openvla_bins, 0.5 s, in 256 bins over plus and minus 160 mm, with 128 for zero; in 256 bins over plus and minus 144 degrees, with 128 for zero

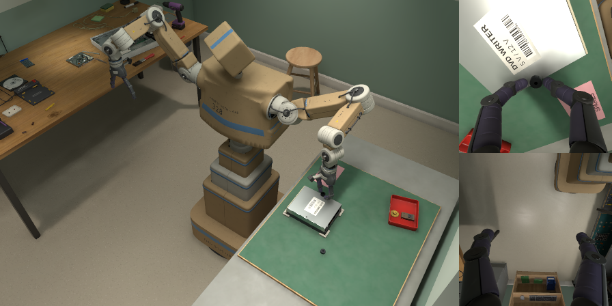R -503 -293 1900, 2 71 70, 80 41 -44, 126, tips 0 -74 146, 0 74 147. L 393 167 1679, 2 71 71, -39 -64 66, 23, tips 0 20 146, 0 -20 146. Base. Camera 1386, -2 -71 -70

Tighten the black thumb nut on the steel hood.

128 128 128 128 128 128 255 128 128 128 128 128 128 128 128 129 129 142 142 26 128 126 128 128 130 128 128 128 128
